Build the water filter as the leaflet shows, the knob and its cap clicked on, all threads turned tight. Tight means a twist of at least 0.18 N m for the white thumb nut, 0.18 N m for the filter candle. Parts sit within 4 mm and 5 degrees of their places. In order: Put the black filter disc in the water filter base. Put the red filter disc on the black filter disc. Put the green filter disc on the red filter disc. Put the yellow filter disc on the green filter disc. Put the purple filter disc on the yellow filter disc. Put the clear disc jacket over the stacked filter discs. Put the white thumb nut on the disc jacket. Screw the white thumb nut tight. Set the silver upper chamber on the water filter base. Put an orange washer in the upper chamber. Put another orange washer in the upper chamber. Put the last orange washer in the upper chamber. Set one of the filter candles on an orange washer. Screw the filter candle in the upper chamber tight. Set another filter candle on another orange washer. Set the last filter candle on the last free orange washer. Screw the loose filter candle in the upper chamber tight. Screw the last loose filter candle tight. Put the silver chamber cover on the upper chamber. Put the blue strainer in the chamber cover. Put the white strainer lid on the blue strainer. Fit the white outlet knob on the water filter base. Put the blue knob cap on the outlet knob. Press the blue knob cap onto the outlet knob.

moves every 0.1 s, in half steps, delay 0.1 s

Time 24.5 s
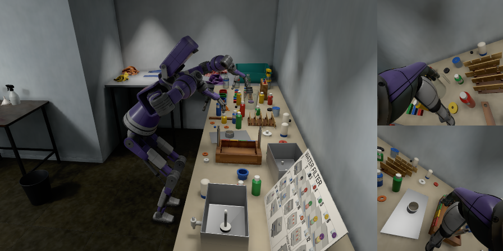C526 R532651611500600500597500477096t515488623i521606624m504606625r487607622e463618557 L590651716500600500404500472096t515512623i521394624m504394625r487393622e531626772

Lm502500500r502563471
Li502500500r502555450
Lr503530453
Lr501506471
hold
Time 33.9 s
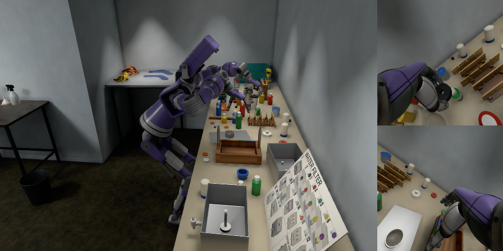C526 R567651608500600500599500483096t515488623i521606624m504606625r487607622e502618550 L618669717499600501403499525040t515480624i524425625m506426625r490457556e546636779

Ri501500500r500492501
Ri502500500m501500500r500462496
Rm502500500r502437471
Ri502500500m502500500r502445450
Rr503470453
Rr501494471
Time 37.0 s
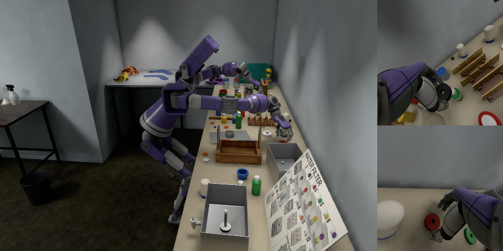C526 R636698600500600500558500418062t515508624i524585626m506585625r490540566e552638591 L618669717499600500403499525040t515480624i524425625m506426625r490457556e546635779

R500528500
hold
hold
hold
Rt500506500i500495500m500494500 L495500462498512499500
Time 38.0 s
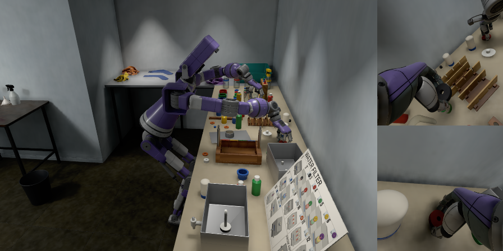C526 R636703599500600500558500418045t515517624i524576626m506577625r490540566e552640591 L616669700500600500409500542040t515480624i524425625m506426625r490457556e553635773

Rt501518497i499492499m500490498
Rr500500497
Rt501516497i499492499m500490498r500500497 L500500500
Rt501516497i499492499
Rr500500497
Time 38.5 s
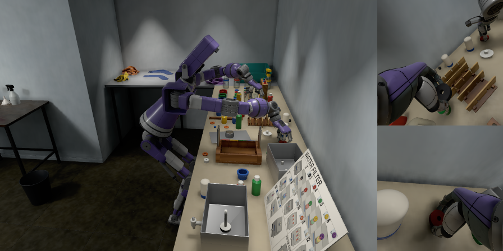C526 R636703600500600500558500418040t515519624i523575625m506575625r490540561e552640591 L616669700500600500409500542040t515480624i524425625m506426625r490457556e553635773

R500494500r500501497
R499466502
R493434503498498499500t501517497r500501497e494460484
R474412506498478499500e474442450
R451404507500458500500e450442418
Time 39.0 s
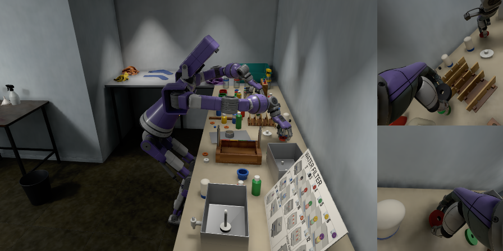C526 R633691600501600499563499422040t515519624i523574625m506575625r490542557e550633586 L616669700500600500409500542040t515480624i524425625m506426625r490457556e553636773

R434400510502444501500r500501499e435442411
R425402513500436503500
R426404514500436500500
R430418512500440500500
R444430510500450500500
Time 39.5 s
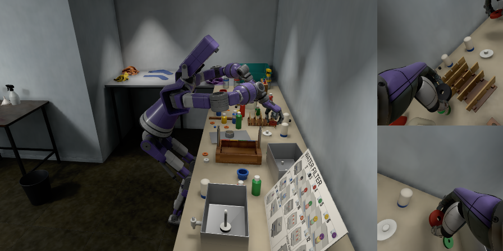C526 R615666603501600499594499466040t515519624i523574625m506575625r490543556e531621565 L616669700500600500409500542040t515480624i524425625m506426625r490457556e553635773

R458448507500464503500
R478472504500480503500
Rt500514497i500494499m500492498r500501499
R500500500t500511498i500495499m500493498
hold
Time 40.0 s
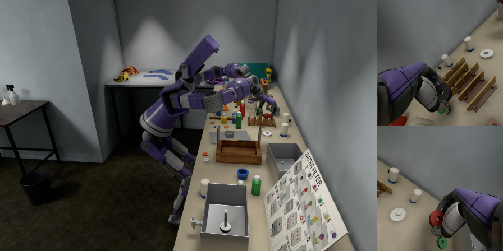C526 R609659604501600499598499483040t515519624i524574625m506575625r490543556e526620561 L616669700500600500409500542040t515480624i524425625m506426625r490457556e553635773

hold
R499490502t500514498i499494499e503508500 L500490500e501508498
R499472502t500516497m500492498e507518500 L500472500500500497500e502510494
R500456500t501517497i499493499m500491498e510516502 L500456500e502502490
R501446498501500498500e510506507 L500446500e504492488
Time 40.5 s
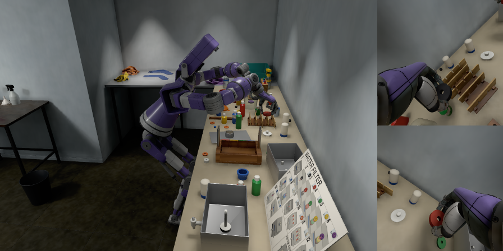C526 R609653605501600500599499483040t515519624i524574625m506575625r490544555e528622562 L616663700501600500409501542040t515480624i524425625m506426625r490457556e554636771

R501450498e509500509 L500452500e505488486
R500456500t501514497i499494499m500492498e509494511 L500456500e504486488
R499460502498500499500t501511498i500495499m500493498e506488509 L500460500e500482490
R500462500e505486511 L500460500e500480490
R500462500t501513498e505486513 L500462500e498480489
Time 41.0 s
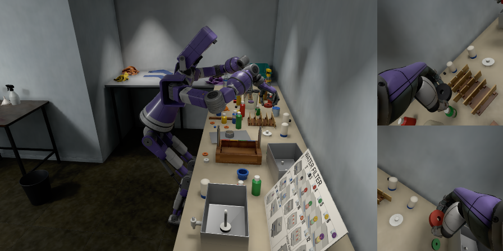C526 R609641604502600500598498483041t515519624i524574625m506575625r490544555e529620564 L616651700501600500409501542040t515480624i524425625m506426625r490457556e554632768

R500464500t501515497i499494499m499492498e506490516 L500462500e496480488
R500474500499500502500t501516497i499493499m499491498e503494517 L500474500e494484488
R502490501500500503500t501517497e506510516 Le495500487
R501504498e506518512 L500504500500500503500
hold
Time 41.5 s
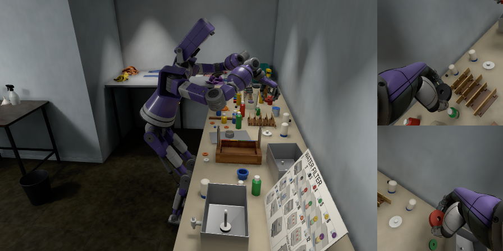C526 R609636604500600500599500483040t515519624i524574625m506575625r490544555e531621568 L616646700500600500409500542040t515480624i524425625m506426625r490457556e553630765

R500496500
Rt500511498i499495499m500493498
hold
Lt501483496i498509499m501508498 B500499499
Rt500513498 B499496496
Rt501515497i500494499m500492498 B498491493
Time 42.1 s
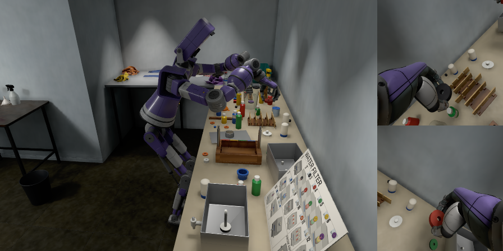C526 R609635604500600500598500482041t515519624i524574625m506575625r490544555e530621567 L616645700500600500409500542040t515480624i523424625m506426625r490457556e554630764

Rt501516497i500493499 B496486489
Rt501517497m500491498 B495482486
Ri499493499 B494478482
B494475479
Rt500514497i499494499m500492498 B493472476
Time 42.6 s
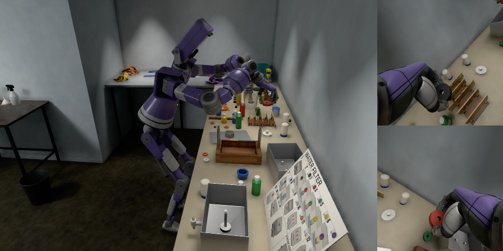C526 R601635588501600500597499477040t515519624i524574625m506575625r490544555e519621554 L613645684500600500412500547040t515480624i523424626m507426625r490457556e554630749

Rt500511498i499495499m500493498 B492469474
B491467472
Rt500512498 B490465471
Rt500515497i500494499m500492498 B489463470
Rt501516497i499493499m500491498 B489462469
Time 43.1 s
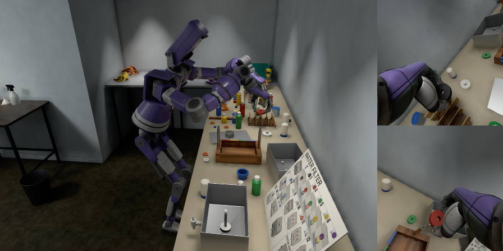C526 R584635559501600500595499468041t515519624i524574625m506575625r490544555e498621533 L605645653500600500417500555040t515480624i523424626m507426625r490457556e553630723

Rt501517497 B490462468
B490462468
B490464470
B490465471
Rt500511498i500495499m500493498 B491467472
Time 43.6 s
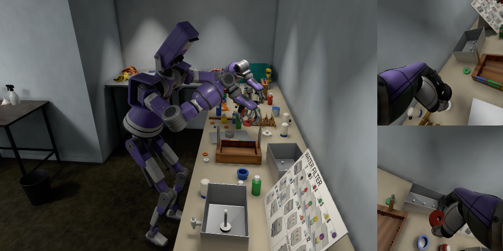C526 R560635527501600500590499457040t515519624i523574625m506575626r490544555e472621512 L592645618500600500424500565040t515480624i523424626m507426625r490457556e549630694

B492468474
B492471476
Rt501514498m500492498 B493474478
Rt501516497i499494499 B494478481
Rt501517496i499493499m500491497 B496482485
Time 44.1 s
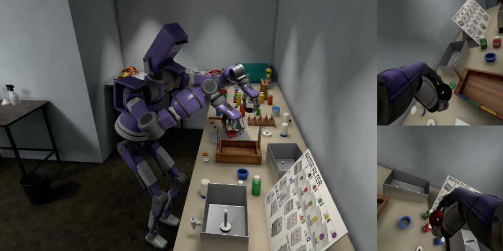C526 R539635505501600500586499449040t515519624i524574625m506575625r490544555e451621498 L579645592500600500430500571040t515480624i523424626m507426625r490457556e544630673

B496486488
Rt501517497 B497490492
B499494496
B501497498
B504496495
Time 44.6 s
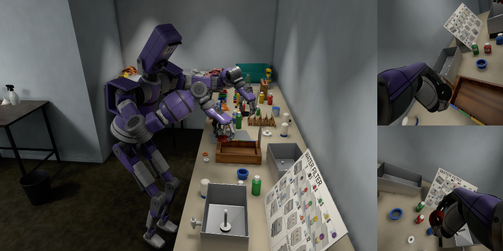C526 R530635497501600500584499446040t515519624i524574625m506575625r490544555e444621494 L574645583500600500432500574040t515480624i523424626m507426625r490457556e542630667

B508491489
B512484482
B516478476
B519473471
B522470467
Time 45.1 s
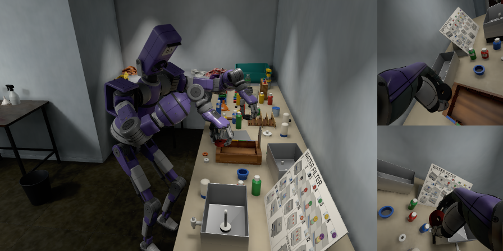C526 R524635482500600499581499441040t515519624i524574625m506575625r490544555e436621482 L572645565500600500437500578040t515480624i523424626m507426625r490457556e546630647

B524468464
B526465461
B527463460
B527463459
B527463459
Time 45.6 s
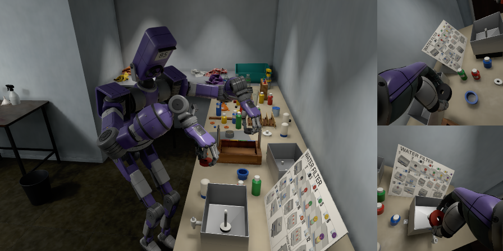C526 R505635447500600500571499430040t515519624i524574625m506575625r490544555e417621459 L564645522500600500449500586040t515480624i523424626m507426625r490457556e550630606

B527464460
B525466463
B522469466
B520473470
B517478475
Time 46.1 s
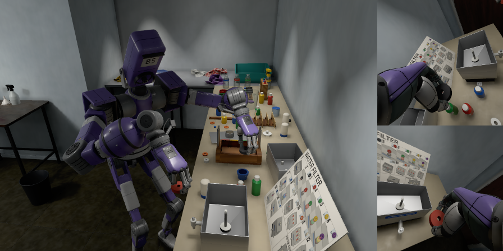C526 R481635415500600500561499421040t515519624i524574625m506575625r490544555e397621440 L550645481500600500461500592040t515480624i523424626m507426625r490457556e548630568

B513483481
B509488486
B505494493
hold
Li500509499m499508498
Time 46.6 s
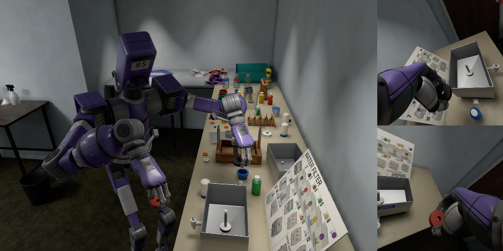C526 R470635403501600500556500417040t515519624i524574625m506575625r490544555e390621434 L543645466500600500466500594040t515480624i523424626m507426625r490457556e546630556

hold
hold
hold
L487508474
L473518444
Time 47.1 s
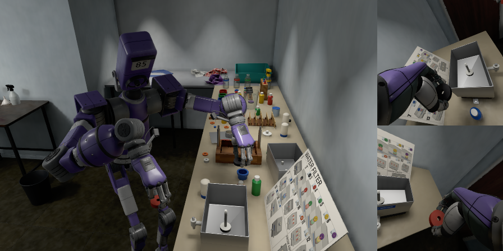C526 R471635404500600500557499418040t515519624i524574625m506575625r490544555e390621434 L544645466500600500466500594040t515480624i524424626m506426625r490457556e546630554

L458526417
L451530402
L449532398
L447532397
L450536404
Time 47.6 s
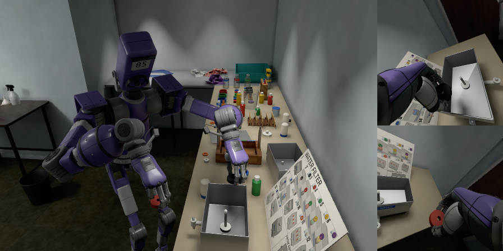C526 R471635404500600499557499418040t515519624i524574625m506575625r490544555e390621434 L532653442499600501466499594040t515480624i524424626m506426625r490457556e537633530

L458538417498498499500
L474544450
L489546480e490514493
L500532497
hold
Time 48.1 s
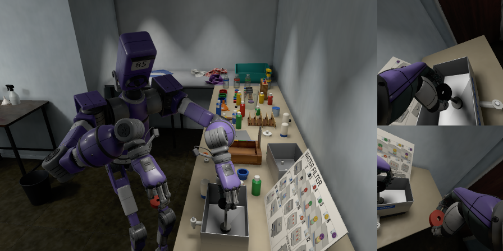C526 R471635404500600500557499418040t515519624i524574625m506575625r490544555e390621434 L524664427500600500466500594040t515480624i524424626m506426625r490457556e530636522

hold
hold
L500502500
L502506501
L503510500
L503512500
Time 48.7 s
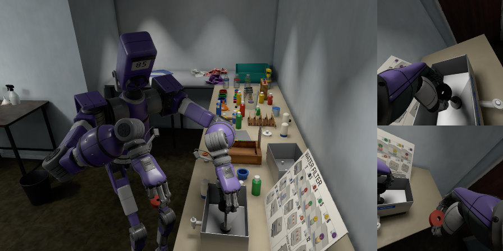C526 R471635404500600500557499418040t515519624i524574625m506575625r490544555e390621434 L525665427500600500466500594040t515480624i524424626m506426625r490457556e530636522

L500510500
L500508500
L500506500
L500506500
L500506500
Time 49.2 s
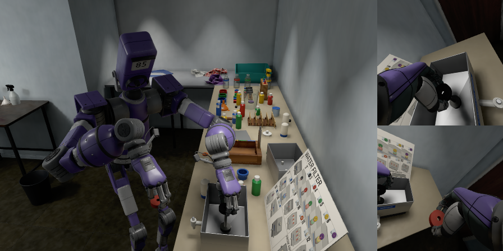C526 R471635404500600500557499418040t515519624i524574625m506575625r490544555e390621434 L525668427500600500466500594040t515480624i524424626m506426625r490457556e530638522

L500506500
L500508500
L500510500
L500508500
L500504500
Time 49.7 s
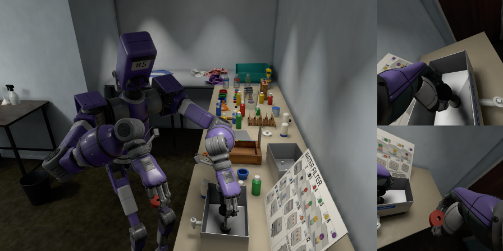C526 R471635404500600500557499418040t515519624i524574625m506575625r490544555e390621434 L525670427500600500466500594040t515480624i524424626m506426625r490457556e530639523

hold
hold
L500522500
L500546500
L500556500
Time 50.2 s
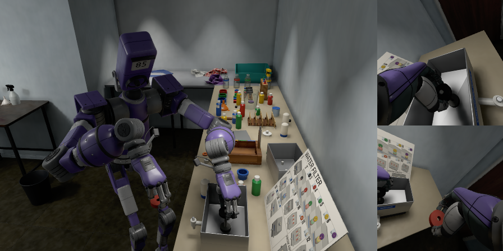C526 R471635404500600500557499418040t515519624i524574625m506575625r490544555e390621434 L525675427500600500465500594040t515480624i524424626m506426625r490457556e529641523

L500554500
L500550500
L499546502
L498526499
hold
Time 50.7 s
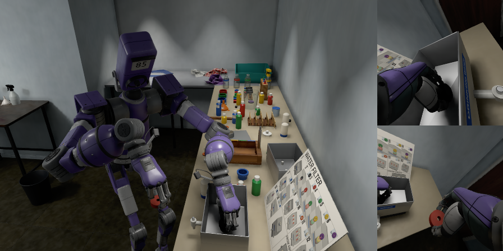C526 R471635404500600500557499418040t515519624i524574625m506575625r490544555e390621434 L525687427500600500466500594040t515480624i524424626m506426625r490457556e527646525

L500500500
hold
Lt501487498i499507499m501506498
Lt500496500i500502500m500502500
Lt500501500i500499500m500499500
Lt500501500
Lt500501500i500498500m500498500
Lt500502500i500497500m500498500
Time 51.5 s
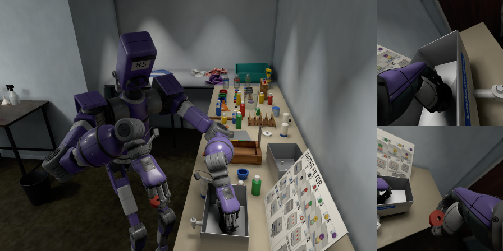C526 R471635404500600500557499418040t515519624i524574625m506575625r490544555e390621434 L525687427500600500466500594044t514483624i524423626m506424625r490457556e527646525

Lt500506500i500494500m500494500r500501501
Lt501510500i500492500m500491500r500501505
Lt501508500r500503506
Lr500502506
Lr500501505
hold
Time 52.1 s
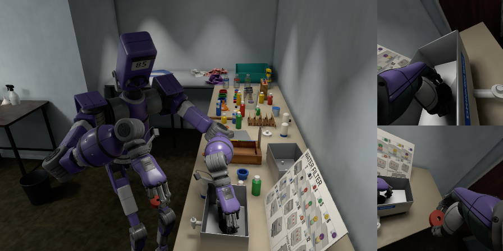C526 R471635404500600500557499418040t515519624i524574625m506575625r490544555e390621434 L525687427500600500466500594062t515492624i524414626m506415625r490460563e527646525

L500494500
L500464500r500500501
L502430501r500500501
L502404514e523454499
R505502503 L505390531
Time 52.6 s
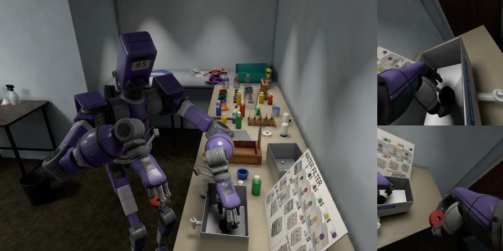C526 R471635404500600500557499418040t515519624i524574625m506575625r490544555e390621434 L525677428500600500466500594063t515492624i524414626m506415625r490460566e530641524

R530512513500498500500 L515402562500496500500
R560524525 L521422593502492501500
R587534536500496500500 L526442609502490501500
R603540545500494500500 L526446616502490501500
R609544550500494500500 L527448619502490501500
